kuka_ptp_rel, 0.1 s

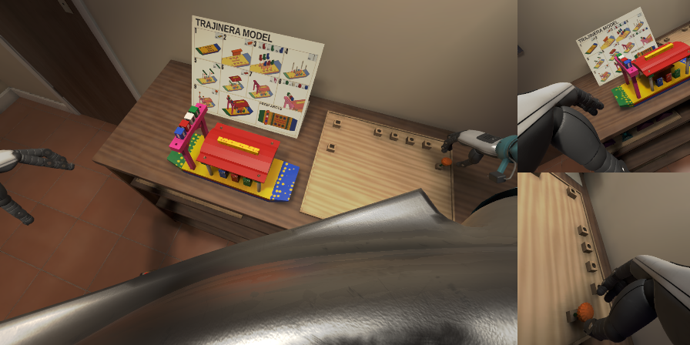R joints -20 45 38 62 81 -49 -68, 257 -691 82, 3 -17 -98, 100 6 2, 39, tips 14 20 125, 21 74 126, 4 74 126. L joints 2 53 8 113 83 -77 -12, 375 327 263, -16 -25 -96, -84 54 0, 96, tips 15 12 123, 21 -106 124, 4 -106 125. Torso joints 464. Base. Head -17 63. Camera 87 -19 680, 43 -13 -89, -30 -96 0

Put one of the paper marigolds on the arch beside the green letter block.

R: PTP_REL {A1 1.42, A2 -0.22, A3 -0.66, A4 -2.11, A5 0.36, A6 0.30, A7 -1.86}
R: GRIP(39.4)
